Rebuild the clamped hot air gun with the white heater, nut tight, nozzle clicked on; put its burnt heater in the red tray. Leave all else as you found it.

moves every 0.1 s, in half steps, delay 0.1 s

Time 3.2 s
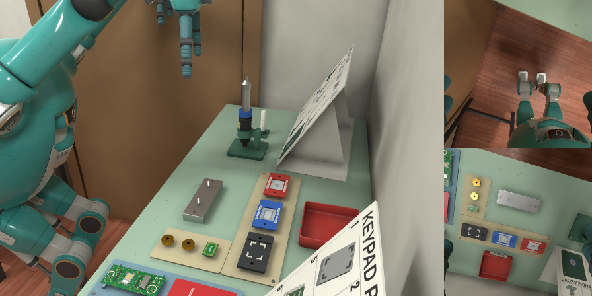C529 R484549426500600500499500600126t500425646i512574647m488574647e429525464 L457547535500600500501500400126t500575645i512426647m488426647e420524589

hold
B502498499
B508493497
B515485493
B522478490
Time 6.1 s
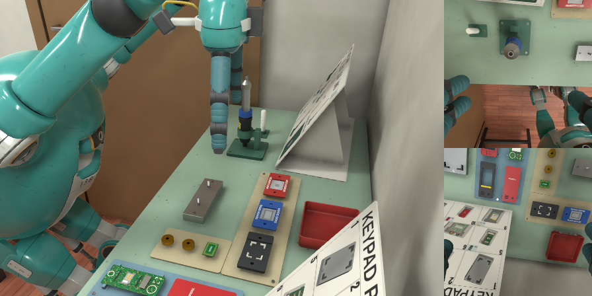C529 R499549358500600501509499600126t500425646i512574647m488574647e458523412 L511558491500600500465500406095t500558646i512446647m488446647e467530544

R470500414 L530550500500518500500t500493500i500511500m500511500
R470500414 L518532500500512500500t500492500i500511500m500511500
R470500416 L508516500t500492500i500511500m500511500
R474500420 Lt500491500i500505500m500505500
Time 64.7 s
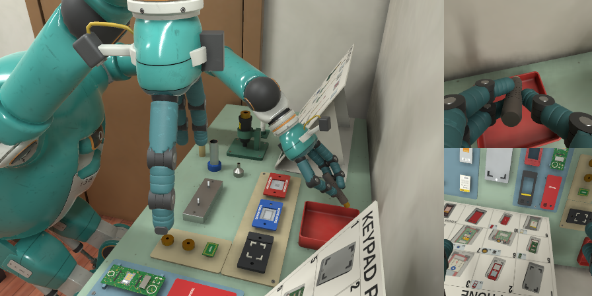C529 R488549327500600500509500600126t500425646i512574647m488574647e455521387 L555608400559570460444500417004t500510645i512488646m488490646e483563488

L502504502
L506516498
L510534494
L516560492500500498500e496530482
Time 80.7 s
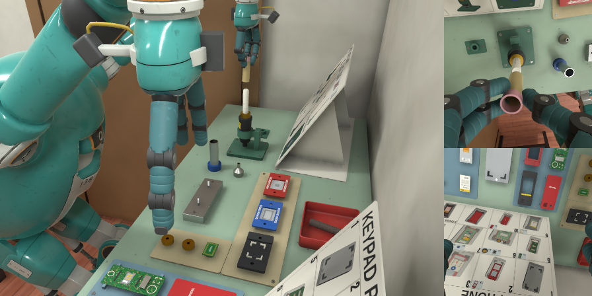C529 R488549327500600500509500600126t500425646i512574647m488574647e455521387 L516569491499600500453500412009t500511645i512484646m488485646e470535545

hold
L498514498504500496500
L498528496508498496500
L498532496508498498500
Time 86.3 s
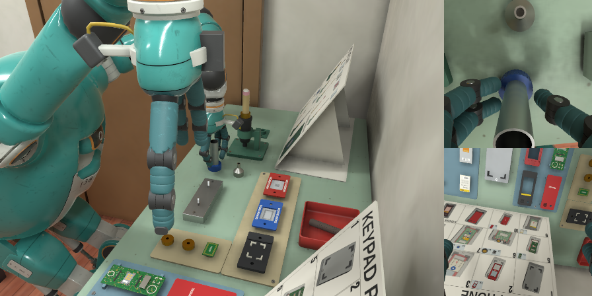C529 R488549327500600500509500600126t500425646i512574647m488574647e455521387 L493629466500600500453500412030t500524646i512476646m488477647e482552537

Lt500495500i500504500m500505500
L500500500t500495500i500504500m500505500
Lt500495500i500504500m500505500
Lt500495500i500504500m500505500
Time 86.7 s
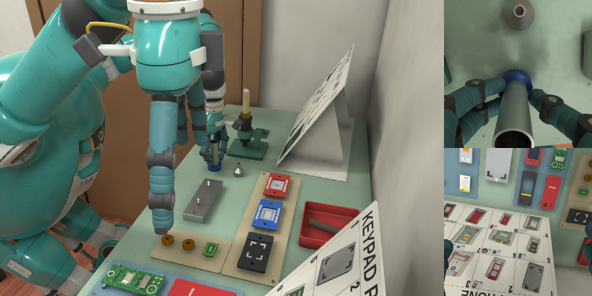C529 R488549327500600500509500600126t500425646i512574647m488574647e455521387 L493629466500600500453500412020t500518646i512480646m488482647e482552537

Lt500500499i500504501m500500499
L500498500t500493497i500504499m500506498
L500490500t500483492i500512495m500514494
L500478500t500478490i500514493m500517493
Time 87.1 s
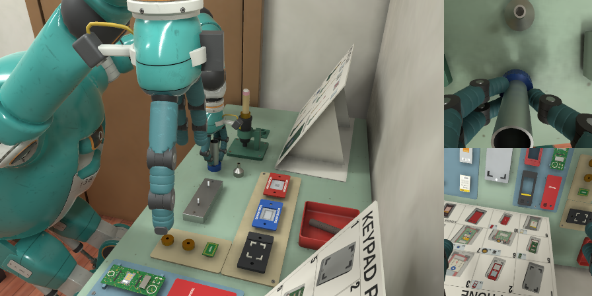C529 R488549327500600500509500600126t500425646i512574647m488574647e455521387 L493628466500600500453500412015t500516645i512483647m488484647e482552537

L500464500t500480491i500514494
L500450500m500516494
L502430502
L504410504e480458506
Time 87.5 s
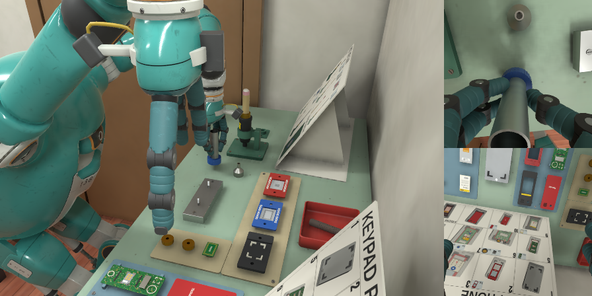C529 R488549327500600500509500600126t500425646i512574647m488574647e455521387 L493620466500600500453500412013t500515645i512484646m488485646e481549538

L504400508t500480490i500515494m500517493e476454508
L506398512t500477489i500517493m500519492e476458508
L512396520t500475487i500519492m500521491
L516398526t500474486i500520491m500522490
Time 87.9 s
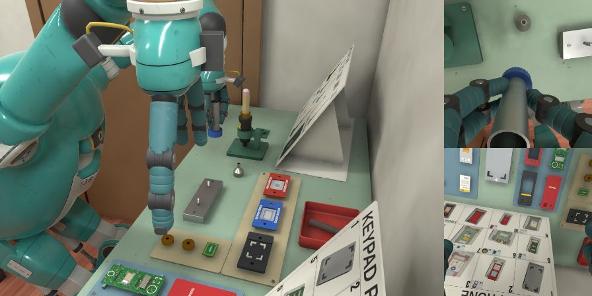C529 R488549327500600500509500600126t500425646i512574647m488574647e455521387 L494599468500600500453500412013t500514645i512484646m488485646e476540540

L520406536
L526412546
L536426560
L544444572e480492530
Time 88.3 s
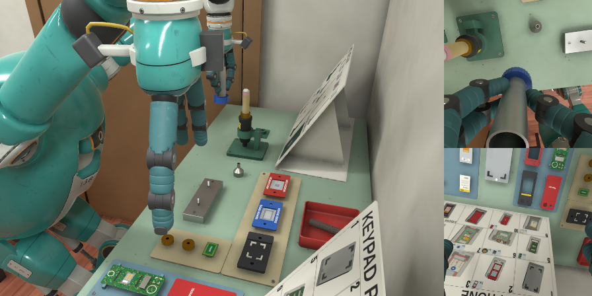C529 R488549327500600500509500600126t500425646i512574647m488574647e455521387 L500577478500600499453499412012t500514645i512484646m488485646e470534545

L546468576e482498532
L542488570
L530504552
L518514532
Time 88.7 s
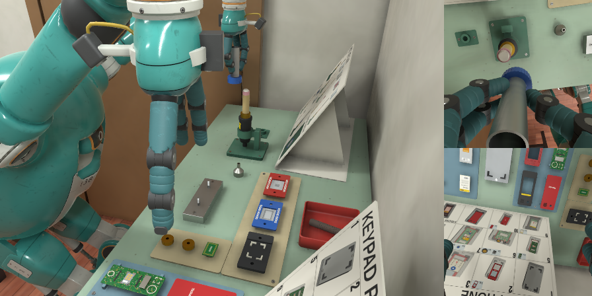C529 R488549327500600500509500600126t500425646i512574647m488574647e455521387 L508573492500600499453499412012t500514645i512484646m488485646e468535550

L508512514
hold
hold
L510504492498500490500
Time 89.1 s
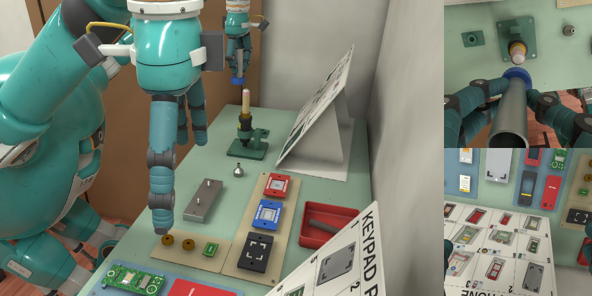C529 R488549327500600500509500600126t500425646i512574647m488574647e455521387 L510575495500600500453500412012t500514645i512484646m488485646e468536553

L518512486494498478500
L516522488492498474500
L510528494494498476500t500477488i500519492m500521491
L504526496496500486500t500483492i500515494m500516494
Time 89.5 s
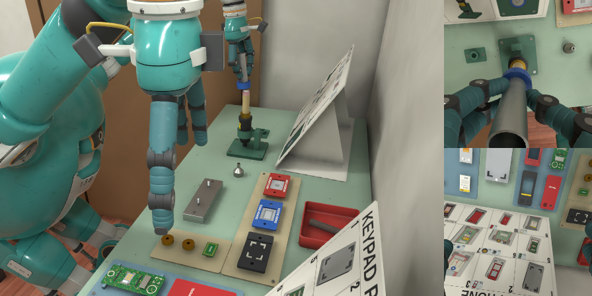C529 R488549327500600500509500600126t500425646i512574647m488574647e455521387 L513578492514599496454503411012t500514645i512484646m488485646e467537555

L500518498
L500510500
L500506500
L502504498
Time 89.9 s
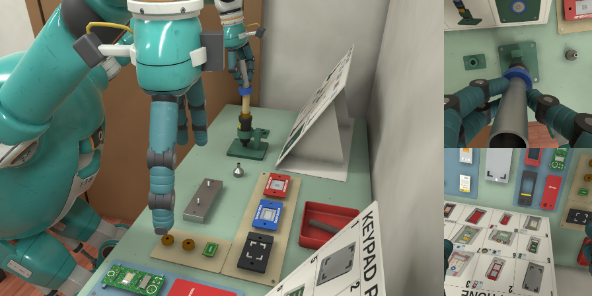C529 R488549327500600500509500600126t500425646i512574647m488574647e455521387 L514582492518598495454504411013t500514645i512484646m488484646e466539558

L504502498
L506500498
L504500498
L504500498502500506500
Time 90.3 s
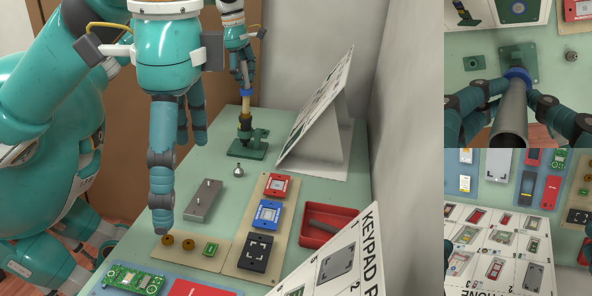C529 R488549327500600500509500600126t500425646i512574647m488574647e455521387 L515582492518598495454504411013t500514645i512484646m488484646e466540557

L504502496506500510500
L504504496506500512500
L502506498506500510500
hold
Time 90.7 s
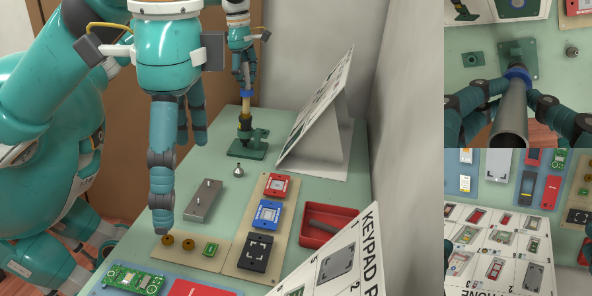C529 R488549327500600500509500600126t500425646i512574647m488574647e455521387 L515583491511599498454503411013t500514645i512484646m488484646e469539554

hold
hold
L498502502
L496504502
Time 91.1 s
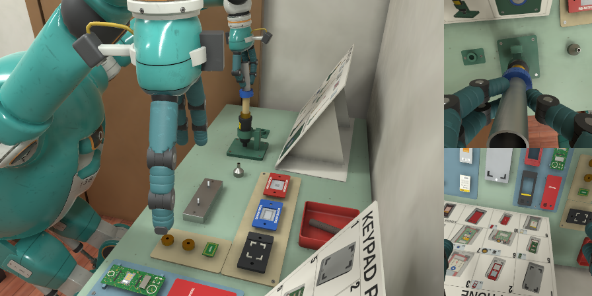C529 R488549327500600500509500600126t500425646i512574647m488574647e455521387 L515583491510600499454504411013t500514645i512484646m488484646e469539553

L498506502
L500504502
L500504500500500502500
hold
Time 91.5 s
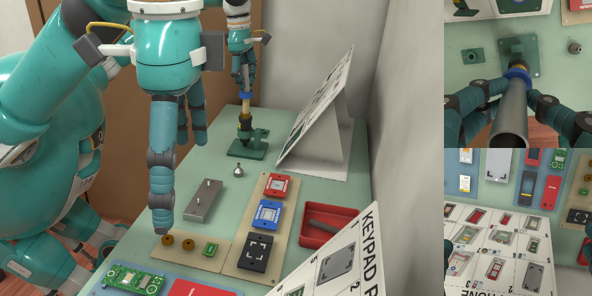C529 R488549327500600500509500600126t500425646i512574647m488574647e455521387 L515584492510599499454504411013t500514645i512484646m488484646e469540554

hold
L504500500
L504500498
L504500498
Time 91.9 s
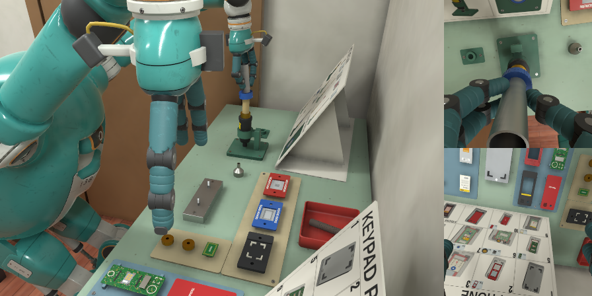C529 R488549327500600500509500600126t500425646i512574647m488574647e455521387 L515584491509600499454504411013t500514645i512484646m488484646e469540553

L504500498502500504500
L504502498504500508500
L502504498504500508500
L502504498504500508500
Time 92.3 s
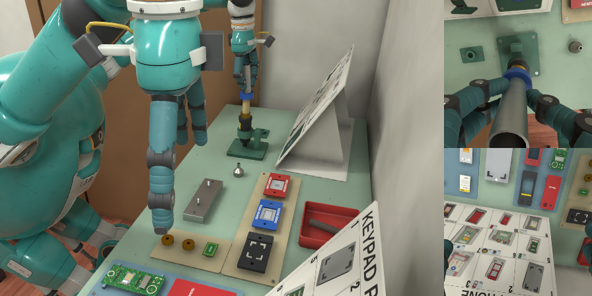C529 R488549327500600500509500600126t500425646i512574647m488574647e455521387 L516585491505600501454503411013t500514645i512484646m488484646e471540551

L502504500504500508500e504494486
L500504500504500506500
hold
hold
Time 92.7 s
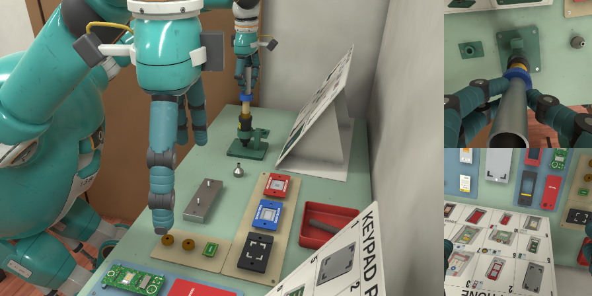C529 R488549327500600500509500600126t500425646i512574647m488574647e455521387 L516586491501600504454504411013t500514645i512484646m488484646e472539548

L500500500
hold
L500502500
L500514500
L500526500
L500538500
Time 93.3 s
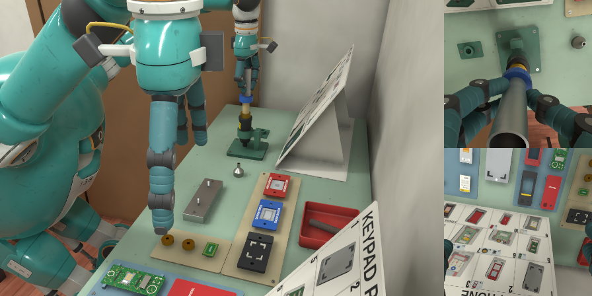C529 R488549327500600500509500600126t500425646i512574647m488574647e455521387 L516588491501600504454504412013t500514645i512484646m488484646e472540548

L500542500
L500536500
L500528500
L500520500
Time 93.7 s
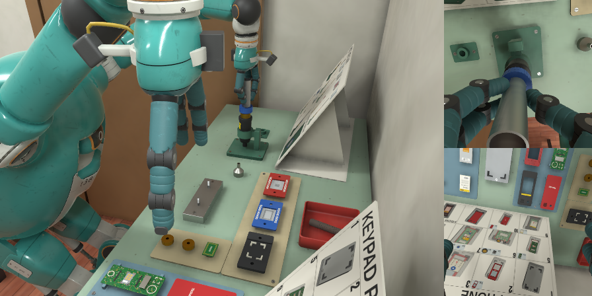C529 R488549327500600500509500600126t500425646i512574647m488574647e455521387 L516596491501600504454504411013t500514645i512484646m488484646e473543550

L500516500
hold
hold
Lt500482492i500517493m500518493
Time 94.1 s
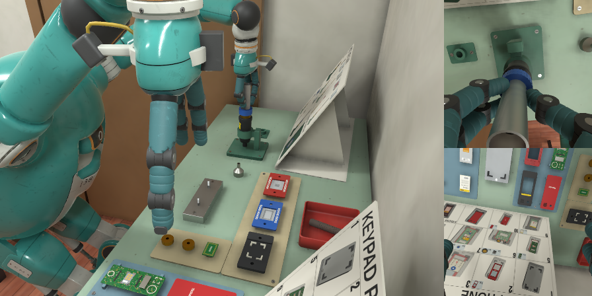C529 R488549327500600500509500600126t500425646i512574647m488574647e455521387 L516598491501600504454504411013t500514645i512484646m488484646e474545550

L500502500t500483493i500516493m500517493
Lt500487495i500512495m500513495
L500502500500502500500t500495499i500504499m500504499
Lt500500499i500499500m500499500
L500502498500502500500t500502499i500498500m500498500
Lt500503499i500497500m500497500
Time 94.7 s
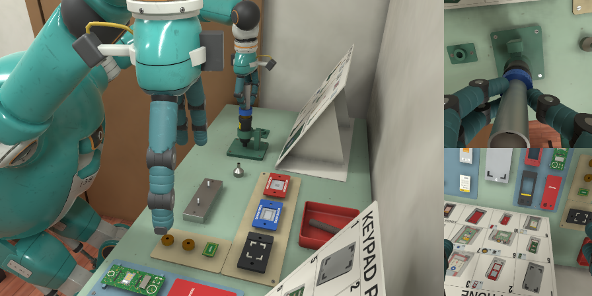C529 R488549327500600500509500600126t500425646i512574647m488574647e455521387 L516598491501600504453504412015t500516645i512483646m488483647e473545551

L500508500498500500500t500504500i500496500m500496500
L502514502t500513500i500487500m500488499
L502520506496498502500t500514501i500487500m500485499
L502526506494498502500i500491500m500486500
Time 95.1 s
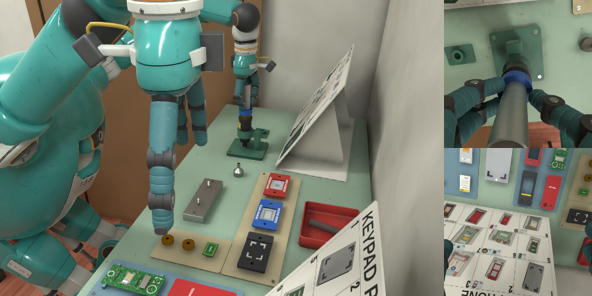C529 R488549327500600500509500600126t500425646i512574647m488574647e455521387 L516600491501600503453503412026t500521645i512477646m488479646e474545551

L502524506m500485502
Lm500484504
Lt500501500m500482506
Lm500480506
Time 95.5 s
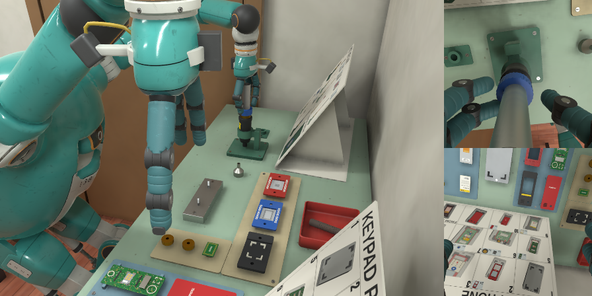C529 R488549327500600500509500600126t500425646i512574647m488574647e455521387 L516601491501600500453501412041t500532646i512468646m488478641e473546552

L502520506t500496500i500504500m500491507
L502524510498502502500t500488500i500512500m500503505
L502530510498502504500t500488500m500504505
Lt500490500i500511500m500504505
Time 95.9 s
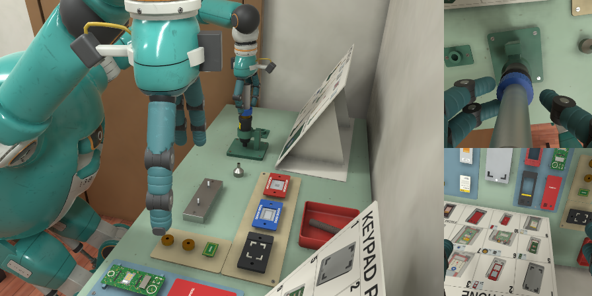C529 R488549327500600500509500600126t500425646i512574647m488574647e455521387 L516601492501600500453501412030t500525646i512475646m488481642e473547553

L500530502t500497498i500500499m500495504
Lt500495498i500499499m500496504
L500532502498508504500
L500530502498544504500t500493498i500502500m500498504e500508506
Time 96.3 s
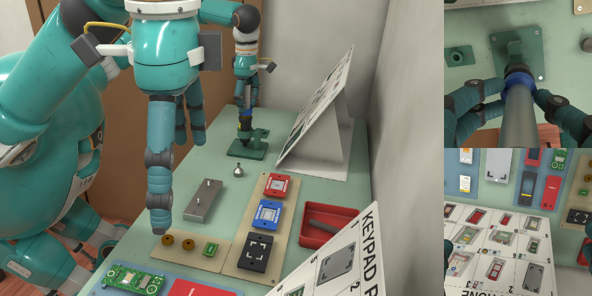C529 R488549327500600500509500600126t500425646i512574647m488574647e455521387 L516601492501600500452501412027t500524646i512479646m488482641e473547553

L500530502498582504500
L500530502500600502500
L500530502500604502500
L500530502500606504500e506522506
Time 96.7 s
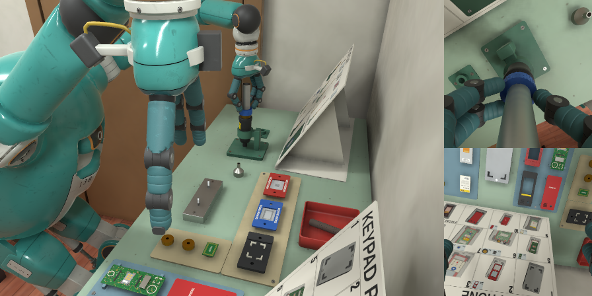C529 R488549327500600500509500600126t500425646i512574647m488574647e455521387 L516601492501600500417501445026t500524645i512479646m488482641e474548553

L500530504500606506500e504518506
L500530504500604506500e506520504
L500530504500604504500e508522502
L500530504500606504500e506522504
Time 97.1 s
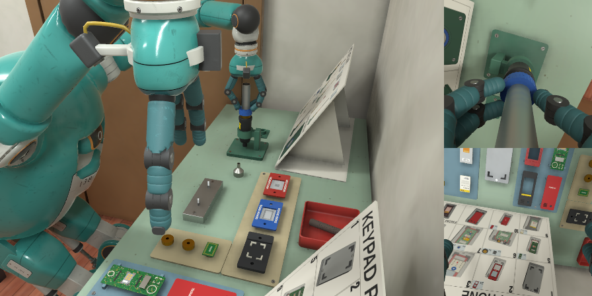C529 R488549327500600500509500600126t500425646i512574647m488574647e455521387 L516601492501600500402501518026t500524645i512479646m488482641e474550554

L500530504502606506500e506520502
L500530504502606506500e508520500
L500530504502606506500e508520500
L500530504504606504500e508518498
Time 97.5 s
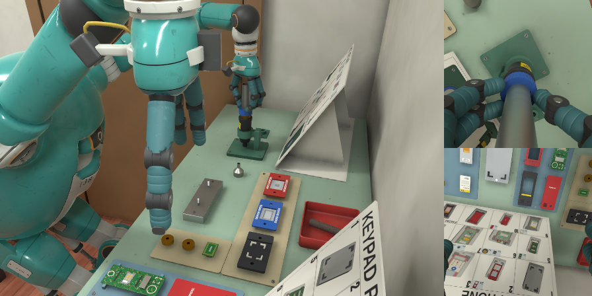C529 R488548327500600500509500600126t500425646i512574647m488574647e455521387 L516601492502600499442502582026t500524645i512479646m488482641e475552554

L500530504504606504500
L500530504504606504500
L502530504504604504500
L502530504504604504500e508516496
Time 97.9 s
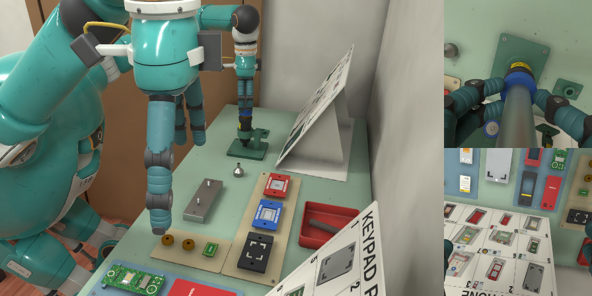C529 R488549327500600500509500600126t500425646i512574647m488574647e455521387 L516601492501600498516502599026t500524645i512479646m488482641e475555555

L502530504504604502500e506514498
L502530504506606502500e506516498
L502530504506606502500e508520496
L502530504504604502500e506516498
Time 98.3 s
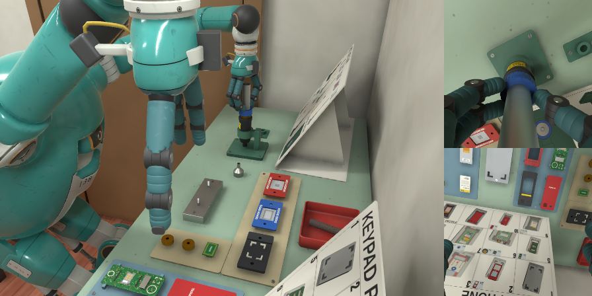C529 R488548327500600500509500600126t500425646i512574647m488574647e455521387 L516601492501600498580501560026t500524645i512479646m488482641e476556555

L502530504504604500500
L502530502504606500500
L502530502504606500500
L502530502504606500500e504516500
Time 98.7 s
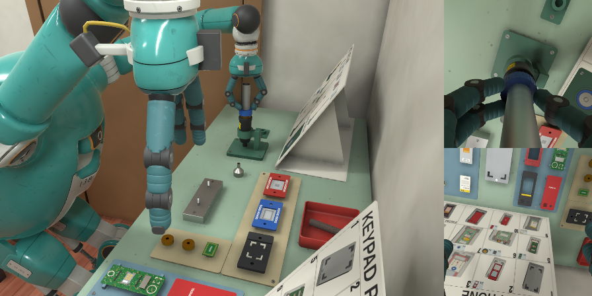C529 R488548327500600500509500600126t500425646i512574647m488574647e455521387 L516601492500600498599500488026t500524645i512479646m488482641e477558554

L502530502504596500500e504514500
L502530502502562500500e502512502
L502530502502524500500
hold
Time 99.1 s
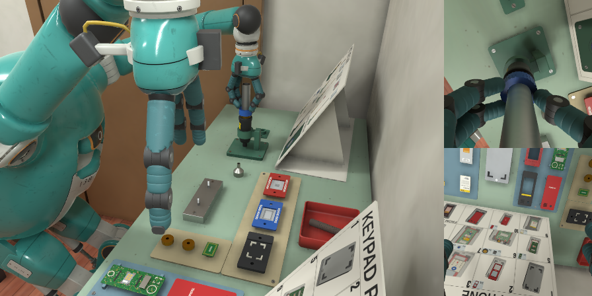C529 R488548327500600500509500600126t500425646i512574647m488574647e455521387 L516601492499600499572500431026t500524645i512479646m488482641e477559554

hold
L502530502500502500500t500495499i500501500m500498504
Lt500498500m500500502
Lt500501500i500499500m500499500
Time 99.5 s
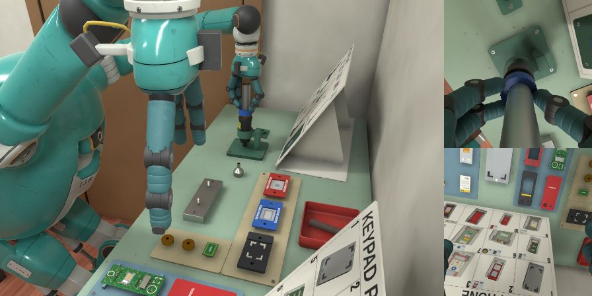C529 R488548327500600500509500600126t500425646i512574647m488574647e455521387 L516601492500600499571500429026t500524645i512479646m488482641e477559554

L502528500502494500500t500502500i500498500m500498501
L502526500502456500500t500503500i500496500m500496502
L504524500500414500500t500503500i500495500m500495504
L504522500500392500500t500504499i500493500m500488507e498500504
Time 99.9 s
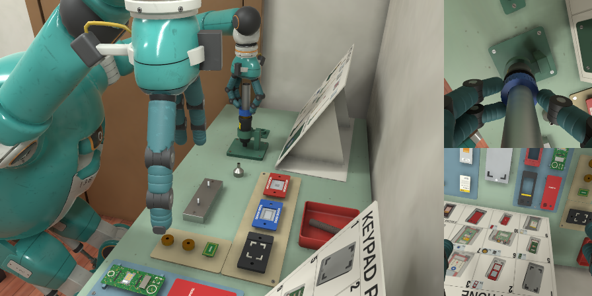C529 R488548327500600500509500600126t500425646i512574647m488574647e455521387 L516602492499600500584500445031t500528646i512477646m488482637e477560554

L504522500502388500500m500485509e498496502
L504522502502386500500t500502500m500484510e498496502
L502522502502388500500m500482510e498498502
L502524502502388500500m500475511e498498502
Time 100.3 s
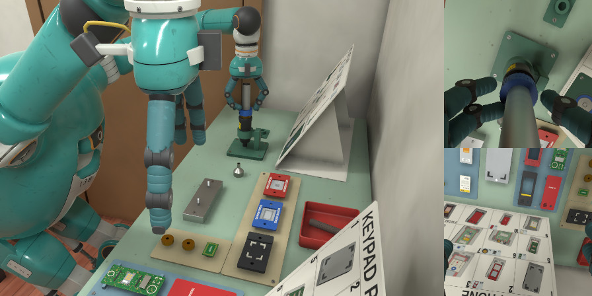C529 R488548327500600500509500600126t500425646i512574647m488574647e455521387 L516602492500600499599501513038t500531645i512471646m488481638e477558554

L502526502502388502500m500472511e498498502
L502528502502388502500m500470510e500498500
L502530500504388502500m500470509
L500532498504388502500m500469508
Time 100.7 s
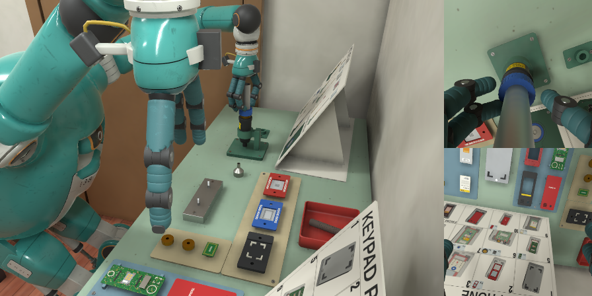C529 R488548327500600500509500600126t500425646i512574647m488574647e455521387 L516601492500600498558502581039t500532645i512471646m488479642e476556555

L502532498504388502500m500468507e502498496
L502534498504388504500m500466507e502496494
L504534498504386504500m500464506e502496494
L506534500504388506500m500463506e504498492
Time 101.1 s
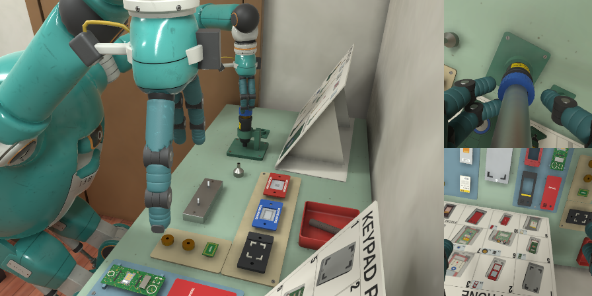C529 R488548327500600500509500600126t500425646i512574647m488574647e455521387 L515601492501600497480503598039t500532645i512471646m488479643e475553555

L506534502504388506500m500462505
L506534502504388506500m500460505
L508534504504388506500m500459504
L506528502502386506500m500480501e504498492
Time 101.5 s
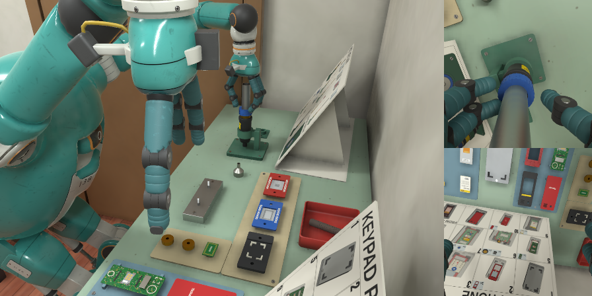C529 R488548327500600500509500600126t500425646i512574647m488574647e455521387 L515602492502600498415503553045t500532645i512471646m488468647e474552555

L500500500502388502500m500517499e496482494
L496496500500390500500m500526499
L500500500500390500500m500521499
L502502500500388500500e496486498
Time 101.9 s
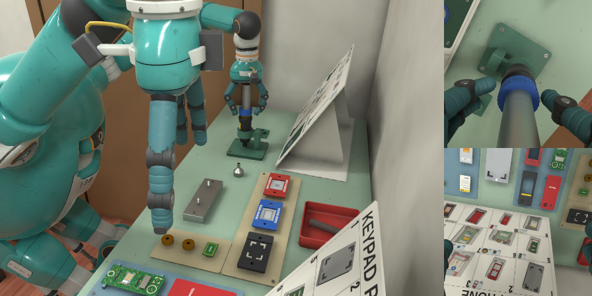C529 R488548327500600500509500600126t500425646i512574647m488574647e455521387 L516605492500600500404500473050t500532646i512471646m488459648e474550554

L500500500500388500500m500505499
L498498500500390500500
L500500500500390500500e496488496
L502500500500388500500
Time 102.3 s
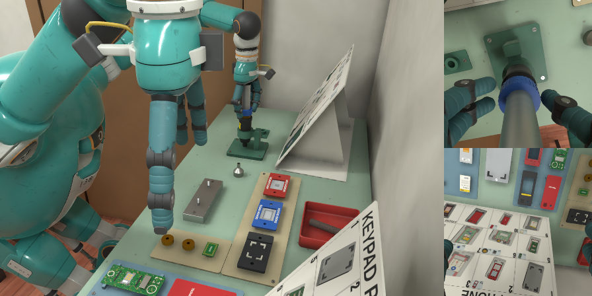C529 R488549327500600500509500600126t500425646i512574647m488574647e455521387 L516605492500600500454499411044t500532646i512471646m488470647e473548554

L500500500500398500500
L500500500500436500500
L500502500500476500500
hold
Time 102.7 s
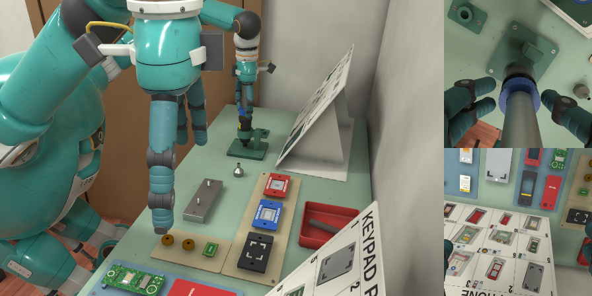C529 R488548327500600500509500600126t500425646i512574647m488574647e455521387 L516605492500600500520500402044t500532646i512471646m488470647e473546553

hold
hold
hold
L498496500t500492500i500507501m500508500
L498494498500502500500t500488500i500511501m500512500
